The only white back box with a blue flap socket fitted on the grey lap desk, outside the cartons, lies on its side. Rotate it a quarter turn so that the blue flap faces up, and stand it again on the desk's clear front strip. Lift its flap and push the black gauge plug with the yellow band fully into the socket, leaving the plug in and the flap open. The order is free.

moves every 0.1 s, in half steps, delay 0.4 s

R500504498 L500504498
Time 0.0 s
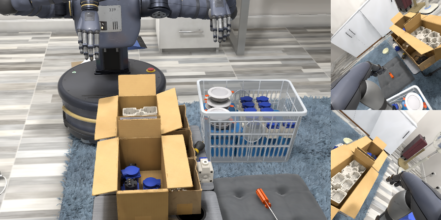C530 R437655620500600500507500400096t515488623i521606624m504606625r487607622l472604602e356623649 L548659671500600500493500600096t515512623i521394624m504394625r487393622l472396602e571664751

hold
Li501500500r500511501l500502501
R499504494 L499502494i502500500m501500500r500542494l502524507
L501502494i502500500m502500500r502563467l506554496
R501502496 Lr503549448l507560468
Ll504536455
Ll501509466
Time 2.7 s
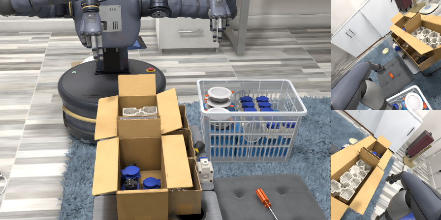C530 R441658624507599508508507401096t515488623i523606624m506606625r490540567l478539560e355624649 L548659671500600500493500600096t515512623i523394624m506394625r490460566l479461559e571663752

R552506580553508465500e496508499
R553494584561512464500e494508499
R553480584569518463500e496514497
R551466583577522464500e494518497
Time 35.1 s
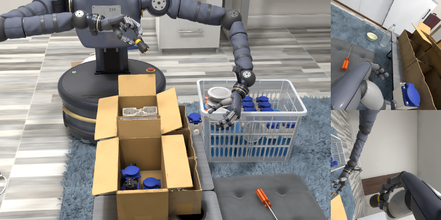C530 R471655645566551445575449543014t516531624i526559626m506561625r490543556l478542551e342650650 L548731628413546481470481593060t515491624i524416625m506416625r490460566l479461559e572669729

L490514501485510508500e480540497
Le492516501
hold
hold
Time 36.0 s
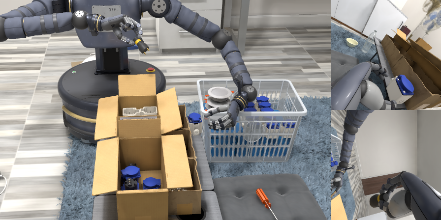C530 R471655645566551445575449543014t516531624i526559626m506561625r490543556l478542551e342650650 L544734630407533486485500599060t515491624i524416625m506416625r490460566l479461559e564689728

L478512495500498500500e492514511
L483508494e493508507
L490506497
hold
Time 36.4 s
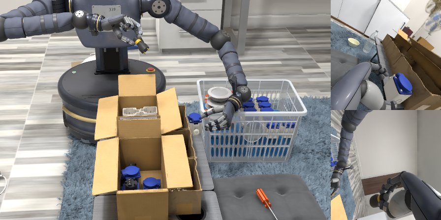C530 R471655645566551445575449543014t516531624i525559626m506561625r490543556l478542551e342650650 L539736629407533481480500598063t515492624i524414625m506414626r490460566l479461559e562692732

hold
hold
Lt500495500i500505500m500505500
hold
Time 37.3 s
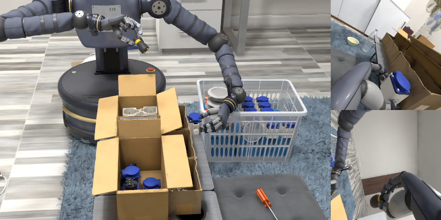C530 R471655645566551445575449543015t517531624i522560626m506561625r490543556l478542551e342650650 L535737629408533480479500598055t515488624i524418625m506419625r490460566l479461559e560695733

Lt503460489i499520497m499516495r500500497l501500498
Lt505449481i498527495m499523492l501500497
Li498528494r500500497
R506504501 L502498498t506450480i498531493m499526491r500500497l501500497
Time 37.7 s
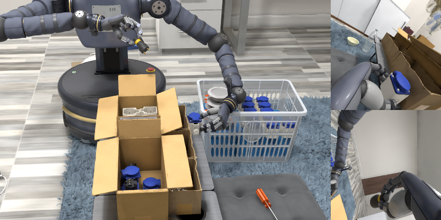C530 R471655645566551445575449543015t516531624i522560626m506561625r490543556l478542551e342650650 L535737629408533480479500598052t515487624i524417625m507422625r490460566l479461559e560695733

R516502504t501533485 L504490499r500500497
R525502509 L508470501502500498500r500500497l500499498e512480516
R534502515 L512442504507498493500r500500497l500500498e523460527
R538502517 L511422506514496488500e538428531
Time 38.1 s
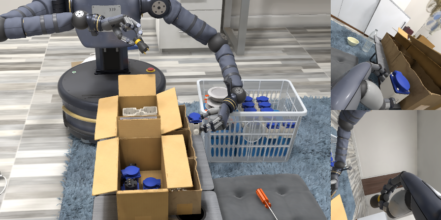C530 R472655646566551445575449543015t516531624i522560626m506561625r490543556l478542551e343650650 L535737629408533480479500598049t514484624i524417626m506422625r490460562l479461556e561695733

R538500517 L505416507520494485500t508450480i497530493r500499498l500499498e549394525
R534500515 L497426508522494483500e547374510
R531502512 L491444507520496483500e536374499
R527502510 L491458505520496485500t509450479r499499499l500499499e523398497
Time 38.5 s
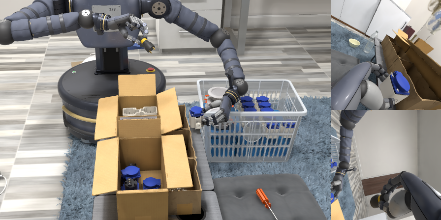C530 R479655649566551445575449543015t515531624i522560626m506561625r490543556l478542551e351652646 L538725630410539481477495597049t513484624i524417626m506422625r491460558l479461553e565686738

R527504510 L486460502520498486500e510438497
R531502512 L484456502522498485500e504472503
R533504510 L487452504525494481500i498531493r500498499l500499500e501486504
R535508509 L489448507525492477500
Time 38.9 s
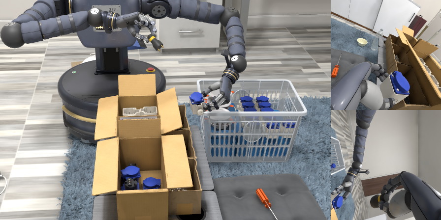C530 R486655652566551445575449543015t515531624i522560626m506561625r490543556l478542551e360653644 L537712632417553484471483594049t514484624i523417626m506422625r490459557l479459551e573662739

R536512505 L489444507527492477500
R533516498 L489442505527492477500
R529518494 L487442506527492477500
R525520491500500500500 L485442508527492477500
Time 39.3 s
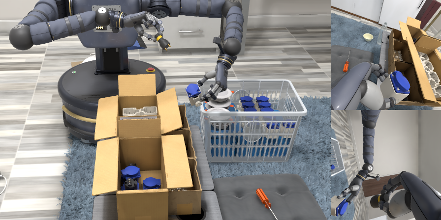C530 R493655654566551445575449543015t515531624i522560626m506561625r490543556l478542551e369655642 L533701634426567493465471589049t516484624i523417626m506423625r490457556l478458551e574656738

R522522487 L485448506527494479500
R520524485 L487460504522496483500
R518524482t501533485 L492474503515498490500
R518524484 L496488499507498495500
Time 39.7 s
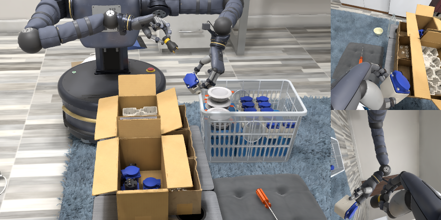C530 R500659653566551445575449543015t515531624i522560626m506561625r490543556l478542551e375658642 L531688636439579504453461579049t516484624i523417626m506423625r490457556l478458551e574647731

R516522486i499482493
R512518487 L500502498t505450480
R509514491
R505508495i496486494
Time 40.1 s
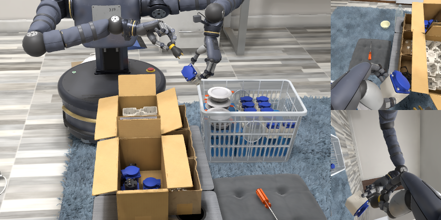C530 R504663650566551445575449543015t514531624i522560626m506561625r490543556l478542551e378661642 L529682637446583512448456573049t516484624i523417626m506423625r490457556l478458551e573638725

hold
Rt507533486m499480490
hold
R500504498502500498500
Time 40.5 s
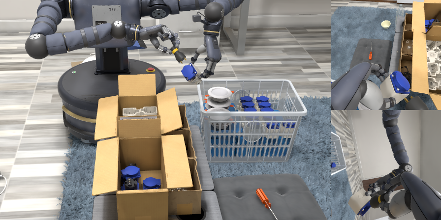C530 R507666648566551445575449543014t511531624i525557625m506562625r490543556l478542551e380664642 L529682637446584512447456573049t515484624i523417626m506423625r490457556l478458551e573637725

R503508496509504491500t508534486 L500504498500500502500
R505510495514506486500 L500504498499500504500
R507512493t509534485i497486494
R507510491503500496500
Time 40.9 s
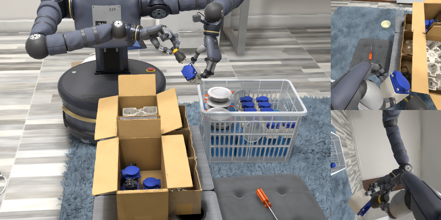C530 R507666648566551445575449543014t511531624i524557625m509563625r490543556l478542551e380664642 L529682637446584512447456573049t515484624i523417626m506423625r490457556l478458551e573637725

R507510491t510534485m496480489
R506508489
R500502488
R496496485i496485494m499482491
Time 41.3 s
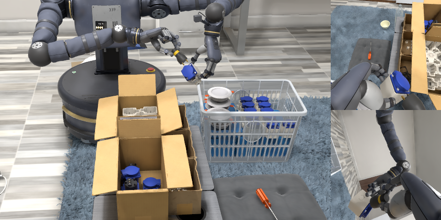C530 R508668647568550447572441537014t512531624i525557625m509562625r490543556l478542551e381673645 L529682637445583511448456573049t515484624i523417626m506423625r490457556l478458551e573638725

R494494483
R495494479502502502500
R496496471505502505500
R499498466507502507500
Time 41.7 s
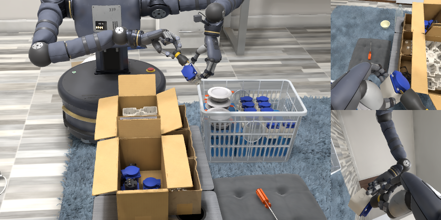C530 R508668645569550447572441537014t516531624i525558625m506561624r490543556l478542551e381673645 L529682637445583511448456573049t515484624i523417626m506423625r490457556l478458551e573638725

R501500464509502507500e495440489
R504504466511500508500i496483493 L502504500496502501500
R509512475515498510500 L504506501488510500500
R512514485517496508500 L506510501480516499500
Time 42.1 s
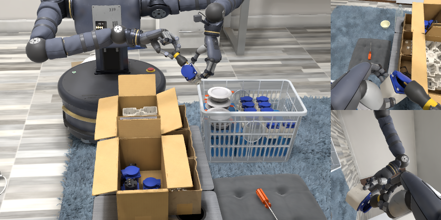C530 R507666639566554448574442535014t517531624i525559626m506561625r490543556l478542551e379665643 L529682637445583511448456573049t515484624i523417626m506423625r490457556l478458551e573638725

R508508499516492504500 L506510503476520499500
R503506506514490502500 L508512503476520499500
R503506510514490502500 L508512503478518499500
R505508511514490502500t503534485 L508514503478518499500
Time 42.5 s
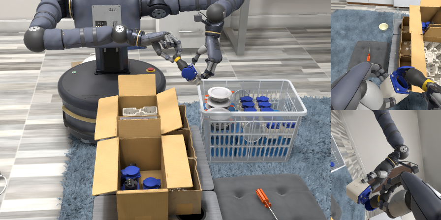C530 R509668634563562454577444530014t517531624i525559626m506561625r490543556l478542551e380656641 L530683637445583509452460578049t515484624i523417626m506423625r490457556l478458551e574640727

R505512509512490502500 L508516501476520499500
R507518509510492501500 L510518501476520499500
R511524511508494501500 L510520503478520499500e494538533
R515530512506496501500 L508522503478518499500e492536531
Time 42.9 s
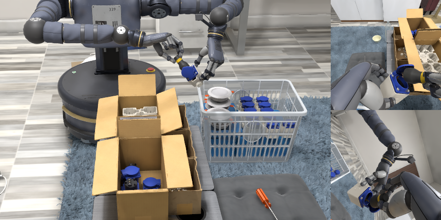C530 R510669636565568466576442529014t517531624i525559626m506561625r490543556l478542551e381647641 L532685638447585502464476590049t515484624i523417626m506423625r490457556l478458551e574650734

R517532512504496501500 L508522501478518497500
R515528508504498501500 L508520501480516497500
R508516503 L506512501488510500500
hold
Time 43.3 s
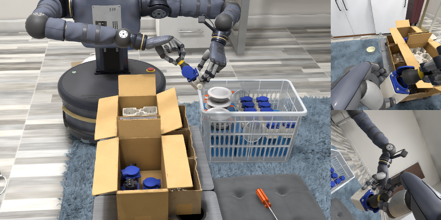C530 R512674640566571475575441530014t517531624i525559626m506561625r490543556l478542551e384644642 L534689639448585493479495598049t515484624i523417626m506423625r490457556l478458551e572662743

L498502498
hold
R500504500498498502500
R502504498493492505500
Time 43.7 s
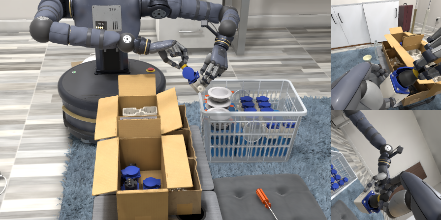C530 R514677641566571477575440529014t517531624i525559626m506561625r490543556l478542551e386646642 L535691639448585489487505599049t515484624i523417626m506423625r490457556l478458551e571667746

R506504497487486506500t502534485m500483492
R506504497487486508500
R504506499489488509500
R501504504495492505500
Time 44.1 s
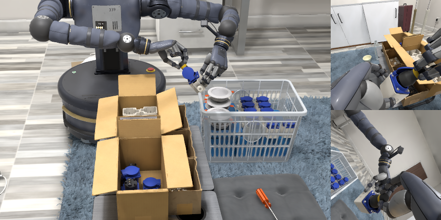C530 R514677641565572477575442533014t517531624i525559626m506561625r490543556l478542551e388642642 L535691639448585489487505599049t515484624i523417626m506423625r490457556l478458551e571667746

R501504506504494501500e507484505
R500504498510492499500e511480508
R502504488516488500500e521476511
R504504484518484502500e525486509
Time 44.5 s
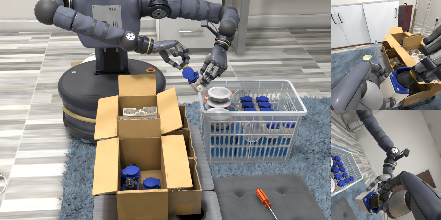C530 R515678641564574477574449544014t516531624i525558626m508562625r490543556l478542551e393629645 L535691639448585489487505599049t515484624i523417626m506423625r490457556l478458551e571667746

R504506482518484502500 L500502498
R506508483516488500500
R506508485512490500500e520508503
R503508490506494501500t505534485i495483493m498482491e512508500
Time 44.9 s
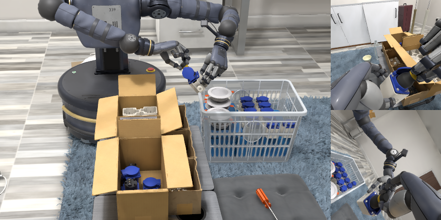C530 R516678640565576491571445545014t515531624i525558625m508562625r490543556l478542551e397627646 L535691639448585489487505599049t514484624i523417626m506423625r490457556l478458551e571667746

R503508494e500504500
R504506499
hold
hold
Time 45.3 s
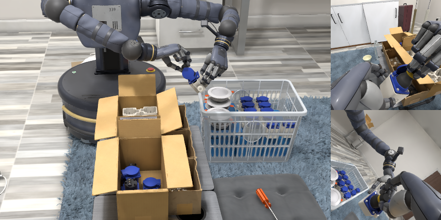C530 R517679638565576502567441545014t515531624i525558625m508562625r490543556l478542551e401629647 L535691639448585489487505599049t514484624i523417626m506422625r490457556l478458551e571666746

hold
R502506498492492499500e504500501
R502506498488486498500e506506501
R502506500498498500500e497510496
R502506500510512501500e481508493
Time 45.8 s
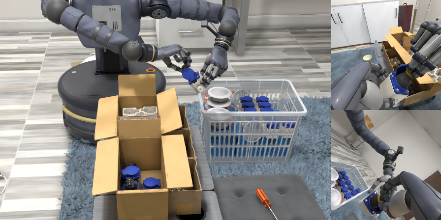C530 R517679638565576503567441545014t515531624i525558626m508562625r490543556l478542551e402630647 L535692639448585489487505599049t513484624i523417626m506422625r490457556l478458551e571667746

R500504498516520502500e477510491 Lt509450480
R500504498516518500500t506534485
R502504498504502499500e490510497
R502504498490490499500e502510498
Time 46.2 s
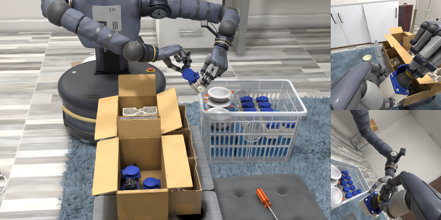C530 R517680638565576502566443549014t516531624i525559626m508562625r490543556l478542551e401633646 L535692639448585489487505599049t513484624i523417626m506422625r490457556l478458551e571667746

R502504500490490501500
hold
hold
R500504498
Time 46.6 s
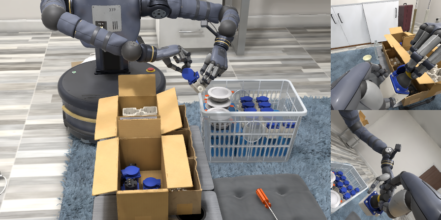C530 R517680638565576503569440541014t517531624i525559626m508561625r490543556l478542551e398637644 L535691639448585489487505599049t515484624i523417626m506423625r490457556l478458551e571666746

R500506498
R502510498501498496500
R504514499501498494500e499522496
R506516497e498520498
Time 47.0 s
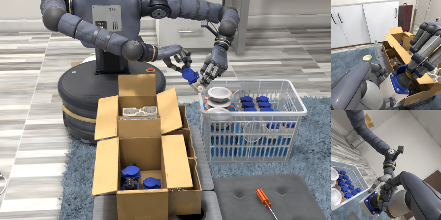C530 R517680638564577502568442545015t518530624i525559626m508561625r490543556l478542551e399637644 L535691639448585489487505599049t515484624i523417626m506423625r490457556l478458551e571667746

R508516499e502512500 Lt508450479i499523495m500527490
Re502508500
hold
R500504500t502534485
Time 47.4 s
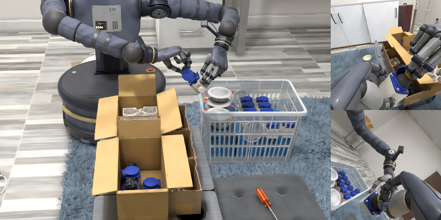C530 R518681637566575503566440545015t518530624i525559626m508561625r490543556l478542551e398641644 L536692639448585489487505599046t514483624i523422625m505422625r490457556l478458551e571666746

R496498499e490496499
hold
hold
hold
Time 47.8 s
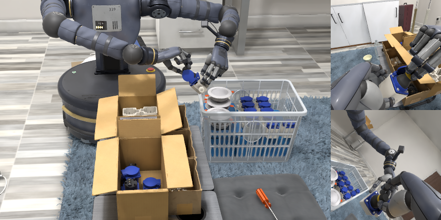C530 R518682638566575503566440545015t518530624i525559626m508561625r490543556l478542551e398642644 L536692639448585489487505599046t514483624i523422625m506422625r490457556l478458551e571666746

Rt501518494i498491497m499491496
Rt499500500i500499500m500499500
Rt500499500i500502500m500501500
Rt500498500i500503500m500503500
Rt500498500i500504500m500504500
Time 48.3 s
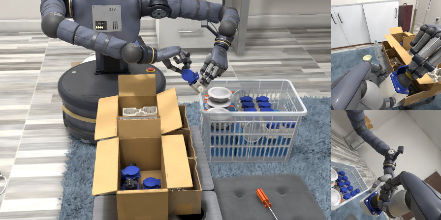C530 R517681637566575503566440545015t518530624i525559626m508561625r490543556l478542551e397643643 L535691639448585489487505599046t516483624i524422625m507422625r490457556l478458551e571666746

Rt499494500i499510500m500508500r500499502l500499501
Rt498495499i499508499r500496503l501497503
Rt498499499i499504499m499503500r500499505l500498505
Rt499501500r500499503
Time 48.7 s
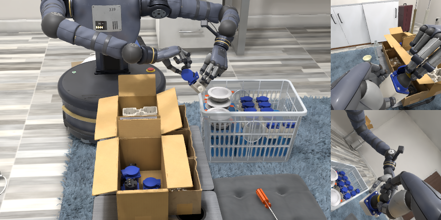C530 R517681638566575503566440545021t518527625i525562626m507563625r490543556l478542551e397643643 L535691639448585489487505599046t516483624i524422625m507422625r490457556l478458551e571666746

Rr500501505l500500502
R496498499t499501500l501500502
R490492499t499501500
R482482498r500500502l500500502e476486497
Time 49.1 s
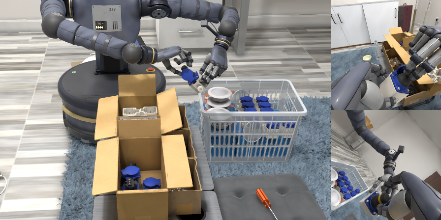C530 R517681638566575503566440545031t516523624i524569625m507570625r490541560l478539555e397643643 L535691639448585489487505599046t517483624i524422625m507422625r490457556l478458551e571666746

R474474497l500500502e468484496
R478478497r500499501
R490490499r500499501l501500501
hold
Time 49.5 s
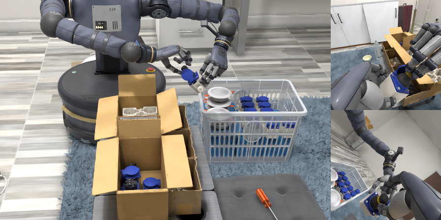C530 R516679638566575503566440545030t515524624i524569625m506569625r490541564l479539557e396642643 L535691639448585489487505599046t517483624i524422625m507422625r490457556l478458551e571666746

R500504498l500500501
hold
hold
R480488497 L501510490499500504500
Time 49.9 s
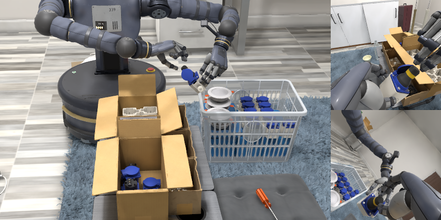C530 R512675637566575503566440545030t515524624i524569625m506569625r490540566l479539559e391640643 L535691639448585489487505599046t517483624i524422625m507422625r490457556l478458551e571667746

R460472497 L505522480498500512500
R452466496 L507540465499502522500
R456468496 L511556451498502530500
R468476496 L512546457497500526500
R480486497 L510528473496498514500
R488494498 L505520480497500508500
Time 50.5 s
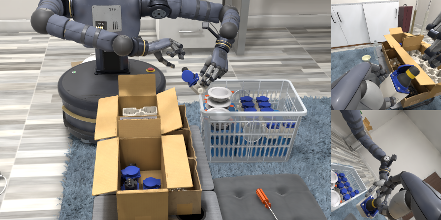C530 R507671637566575503566440545030t515524624i524569625m506569625r490540566l478539560e384636642 L535694636443581489487505599046t517483624i524422625m507422625r490457556l478458551e572664743

R490494499e494490501 L502518482499500508500t504451479e503484480
R490494499e488486502 L507516481499498508500e502502486
R488494498e487484504 L509518481499498508500e496526487
R488496496e487484504 L505518480499500508500e495542491
